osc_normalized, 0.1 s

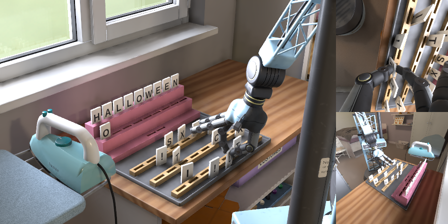R 599 82 68, 17 21 -96, 64 72 27, 2, tips 0 -8 175, 30 127 155, 0 17 180, -30 127 155. Camera -621 545 823, 88 -19 -44, -20 -98 2

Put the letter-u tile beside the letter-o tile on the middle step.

[0.000, 0.000, 0.025, 0.000, 0.000, 0.000, 1.00, 0.000, 0.000, 0.000, 0.000, 0.000, 0.000, 0.000, 0.000, 0.000, 0.000, 0.000, 0.000]
